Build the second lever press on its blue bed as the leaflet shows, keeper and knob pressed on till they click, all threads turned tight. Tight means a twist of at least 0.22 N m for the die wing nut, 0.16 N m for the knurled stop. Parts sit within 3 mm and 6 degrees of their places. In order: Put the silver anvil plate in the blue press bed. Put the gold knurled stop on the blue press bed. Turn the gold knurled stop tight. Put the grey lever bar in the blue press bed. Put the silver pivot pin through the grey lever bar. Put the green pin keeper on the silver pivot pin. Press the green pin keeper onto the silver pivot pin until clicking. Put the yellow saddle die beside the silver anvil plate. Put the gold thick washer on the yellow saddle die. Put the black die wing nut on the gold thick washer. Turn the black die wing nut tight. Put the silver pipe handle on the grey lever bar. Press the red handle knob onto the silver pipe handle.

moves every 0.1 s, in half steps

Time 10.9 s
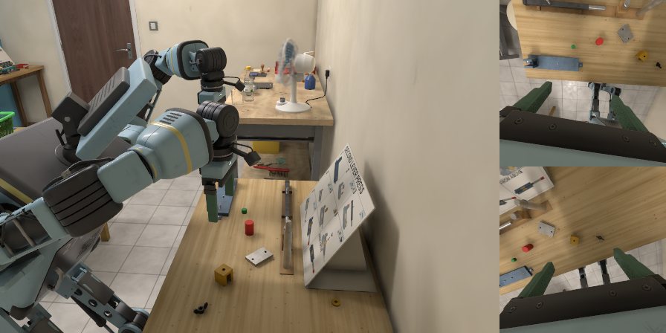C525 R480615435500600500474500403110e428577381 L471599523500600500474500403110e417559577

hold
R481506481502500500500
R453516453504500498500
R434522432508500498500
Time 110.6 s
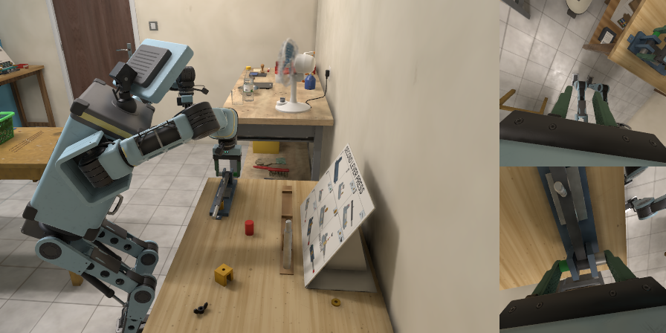C525 R475671588499600500401499510077e461588517 L432633639503598481517480403039e383606705

hold
hold
hold
R500486500
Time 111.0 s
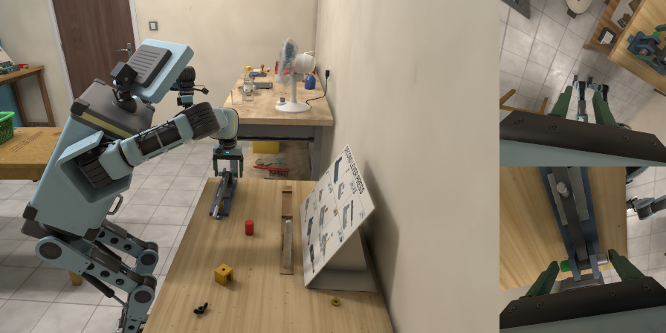C525 R475671588499600500401499510092e461588517 L432633639503598481517480403039e383606705

R500454500
R500430486500508500463
R501422456500526500500
R502434422500540500500
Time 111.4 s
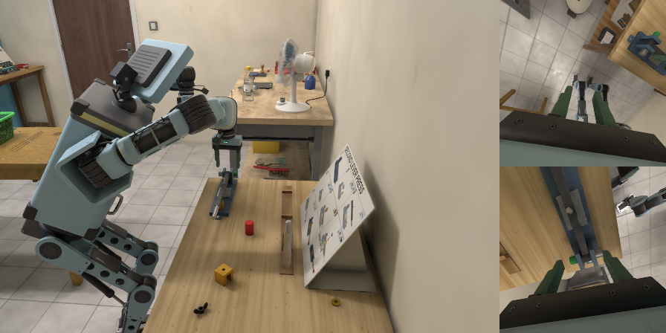C525 R476657581500600501403500523065e459581511 L432633640503598481517480403039e383606705

R501454396500548500500e499486390
R501474382498552502500e501508376
R505484376498554502500e492516372
R503488374498554500500e485524374
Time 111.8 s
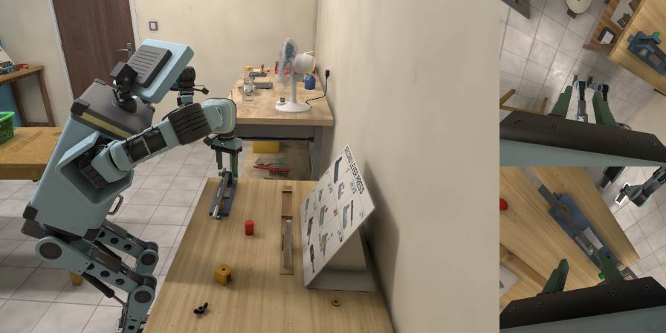C525 R476651556500600501418500558055e458580486 L432633639503598481517480403039e383606705

R501492374500554500500e477530375
R501496376500552502500e471540381
R503498374498552502500e463546387
R503502374498552502500e453548393
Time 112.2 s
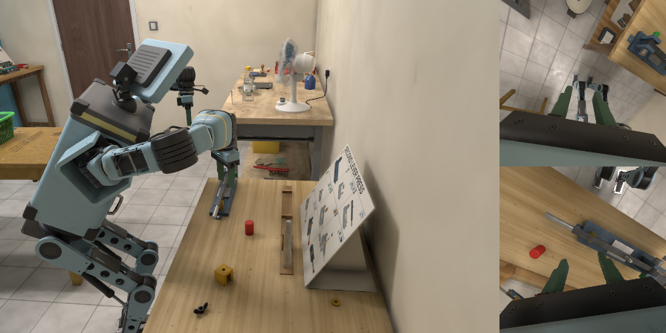C525 R477650532500600501443499582055e451588459 L432633639503598481517480403039e383606705

R503502374498552500500e443544400
R501504374498554500500e437550406
R501508374498554502500e434550416
R503510374498552502500
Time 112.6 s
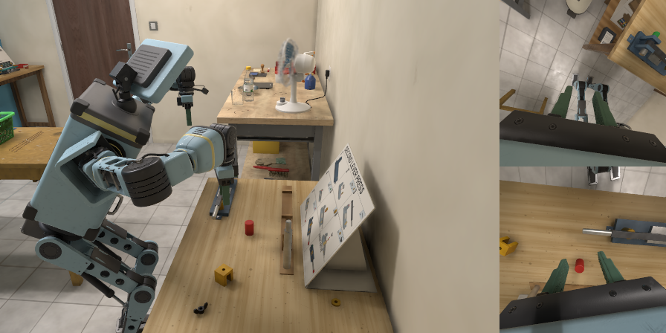C525 R477651502500600501484499599055e438599438 L432633639503598481517480403039e383606705

R505510374498552500500
R503512374498554500500
R503516374498554500500
R503520378498552500500
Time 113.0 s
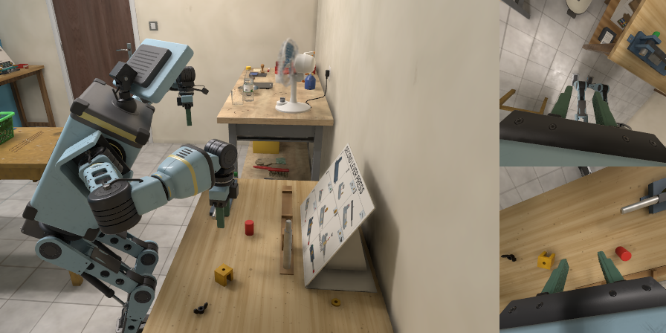C525 R478654475500600501523499597055e422608426 L432633639503598481517480403039e383606705

R503524378498552500500
R501532382498550500500
R501542394500548500500
R502548420500540500500
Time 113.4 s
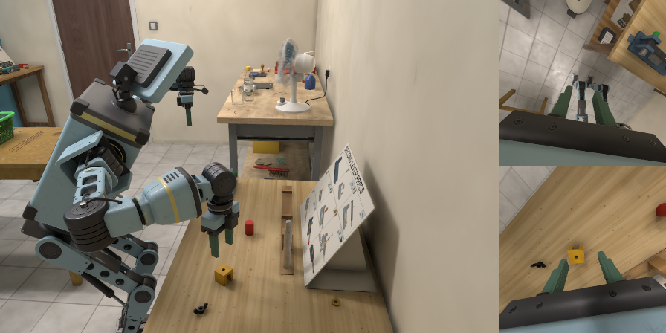C525 R479661451500600501557499582055e409616420 L432633639503598481517480403039e383606705

R501550454498524500500
R500540482498512500500
R500520496
hold
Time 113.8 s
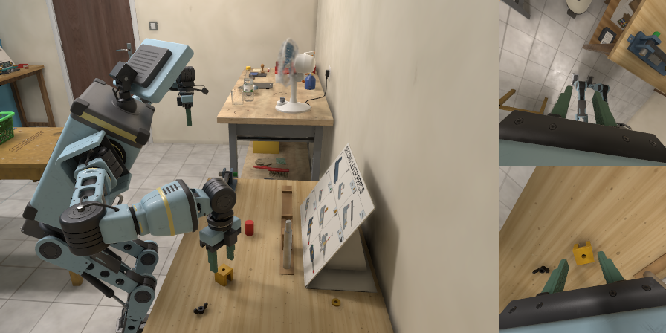C525 R479668447500600500564500577055e406618419 L432633639503598481517480403039e383606705

hold
R502514502
R504528502
R504534500
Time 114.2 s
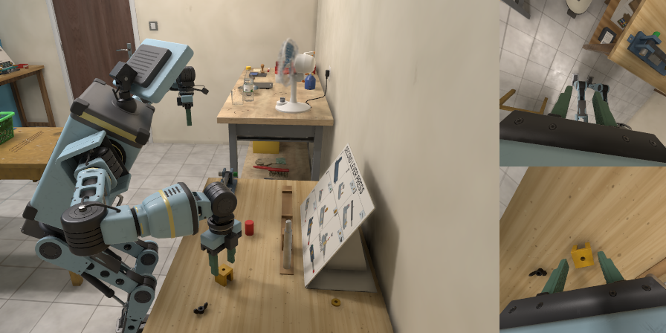C525 R479672448500600500563500577055e407618419 L432633639503598481517480403039e383606705

R502532500
R500528500
R500526500
R500516500
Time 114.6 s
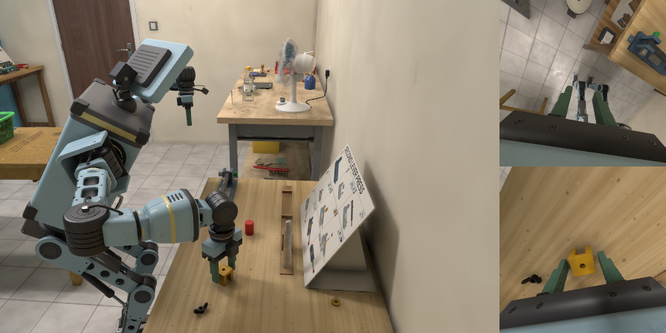C525 R479678448500600500563500577055e407618420 L432633639503598481517480403039e383606705

hold
hold
R500500500498500500473
hold
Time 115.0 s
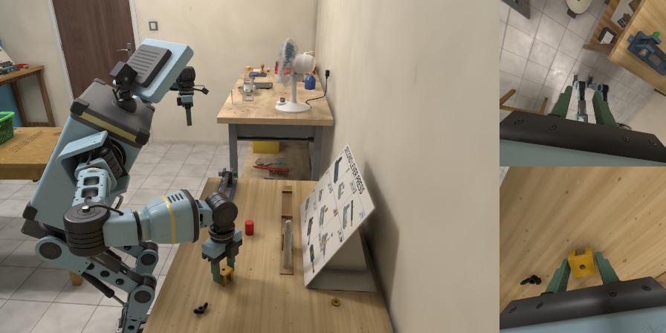C525 R479678448500600500563500577040e407618420 L432633639503598481517480403039e383606705

R500500500500500500500
hold
R500496502500498500500
R498472516500490500500
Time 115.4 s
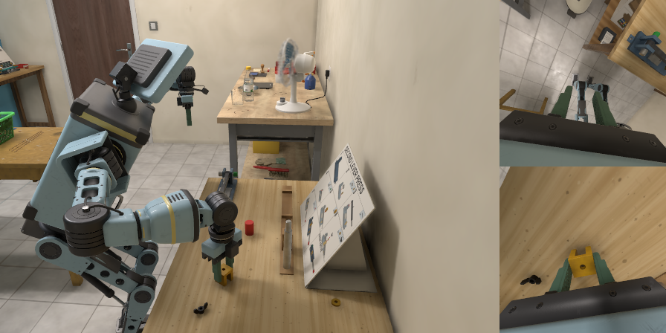C525 R479677448500600500562500578038e407618420 L432633639503598481517480403039e383606705

R499444536500476500500
R498436572500458500500
R497442604500442500500
R495452622500434500500e557470524
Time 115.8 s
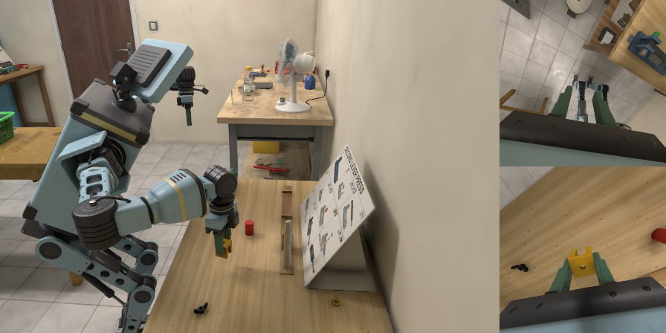C525 R478665465500600499532501595038e413616421 L432633639503598481517480403039e383606705

R493460624502434502500e565464530
R493464624502434502500e571458538
R495466624502434500500
R495468626502434500500
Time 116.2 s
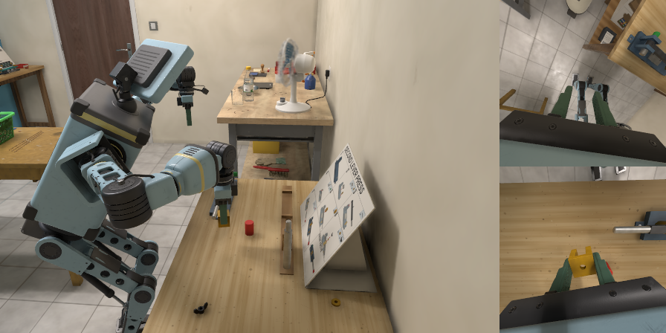C525 R477657492500600500482500598038e428607429 L432633639503598481517480403039e383606705

R494470630502434500500
R493472626500434500500e578460574
R493472626500434500500e574456584
R496474628502436500500e571464592
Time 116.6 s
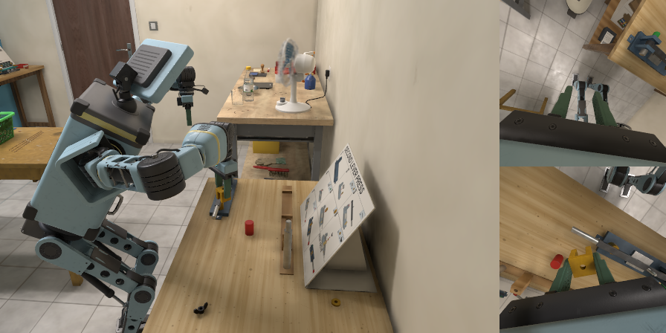C525 R475652520500600499438500578038e445599445 L432633639503598481517480403039e383606705

R494478628502434500500e567474600
R496480628502434500500e561480606
R495482626502436500500e551480611
R493488624500436500500
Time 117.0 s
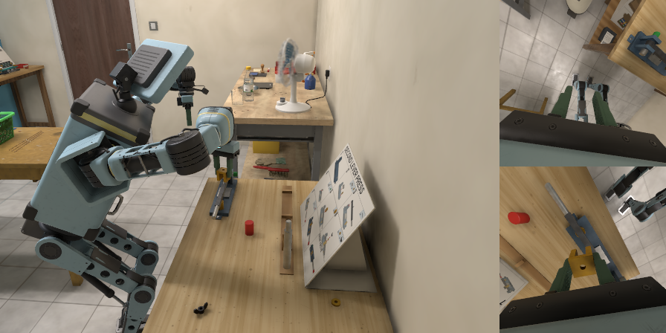C525 R474648547500600500408500539038e458593468 L432633639503598481517481403039e383606705

R493498612500442500500
R496510584502456500500
R499522552502472500500
R501526520502486498500
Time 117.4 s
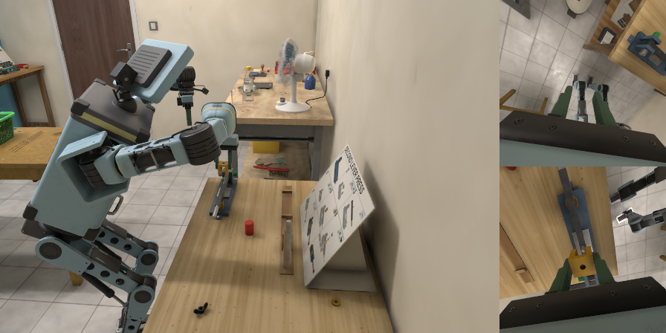C525 R473651563499600500401499511038e464595486 L432633639503598481517480403039e383606705

R500526504
R500514498
hold
R500498500
hold
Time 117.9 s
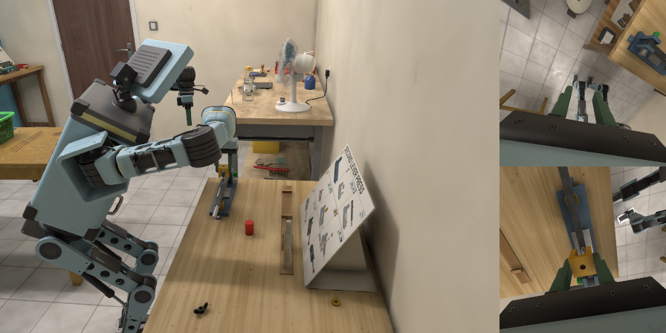C525 R473654563500600500400500510038e464597486 L432633639503598481517480403039e383606705

R500502500
R500512498
R498526498
R498532496
